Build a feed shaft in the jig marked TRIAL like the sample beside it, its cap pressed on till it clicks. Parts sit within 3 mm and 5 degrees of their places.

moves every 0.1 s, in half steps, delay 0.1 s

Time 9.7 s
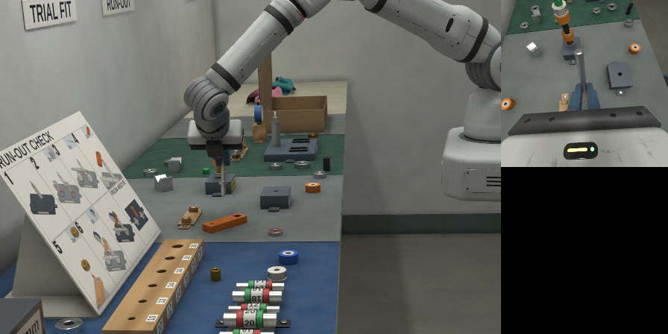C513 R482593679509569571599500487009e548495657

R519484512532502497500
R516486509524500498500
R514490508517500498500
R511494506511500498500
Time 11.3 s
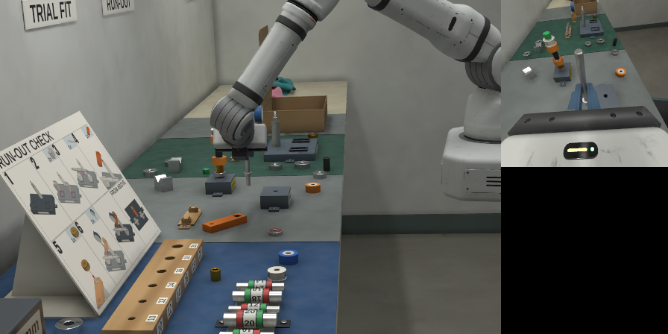C513 R497590687510550586599500488009e550494653

R573512529
R542520517
R520524507
R504528501
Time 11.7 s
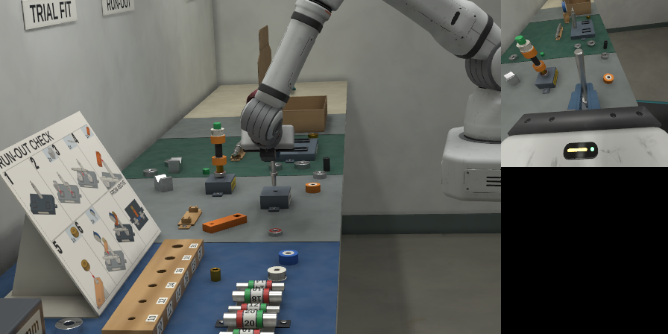C513 R510593692511550586599500487009e554487656

R500528500
R500528500
R500526500
R500522500
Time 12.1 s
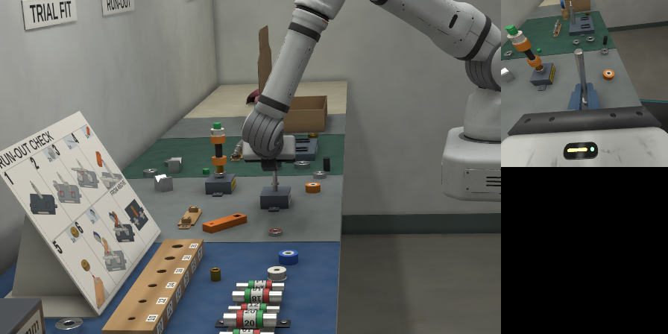C513 R510599692511550586599500487009e552491655

R500518500
R500510500
hold
R500502500
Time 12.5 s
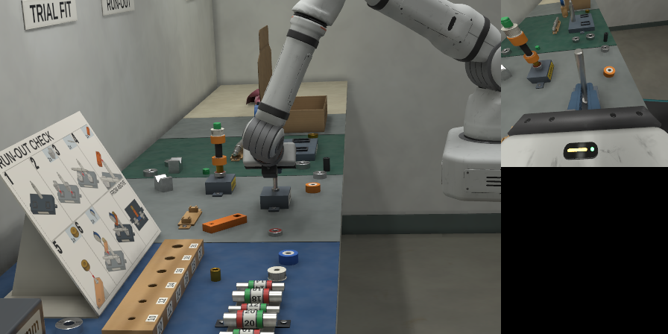C513 R510602692511550586599500487009e550493655

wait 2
R500502500499500502540
R500502500499500502540
R500502500499500502540
R500500500500500500536
hold
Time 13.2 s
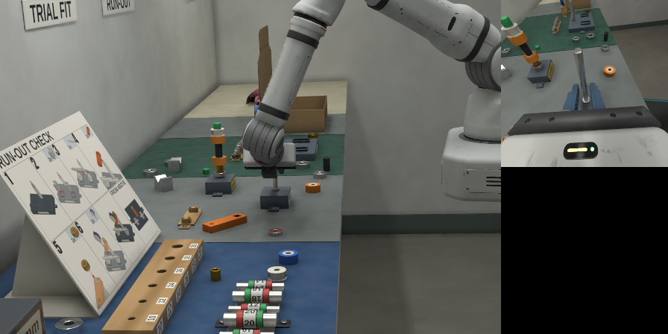C513 R510602692511550586599500487025e550493654

hold
hold
hold
R500496490
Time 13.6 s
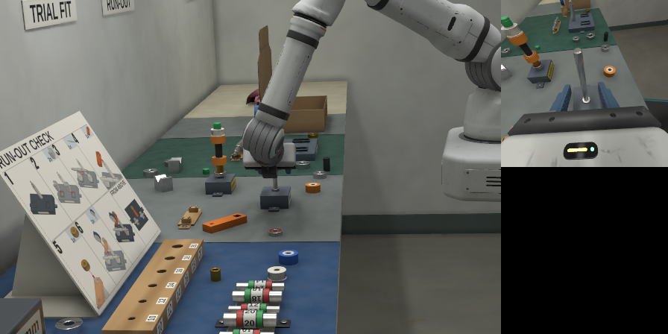C513 R510602692511550586599500487052e550493654

R497488470
R495480444494500501500
R494478418484502501500
R494484401475502504500
